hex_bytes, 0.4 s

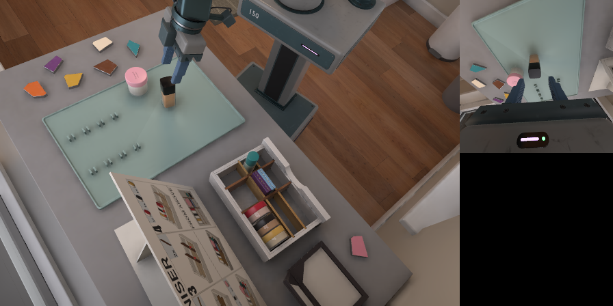R -51 578 504, -25 96 -13, 44 -1 -90, 50. Camera 721, 13 88 46, 99 -14 0

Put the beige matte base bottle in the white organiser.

7F97E780B7F98038138BE
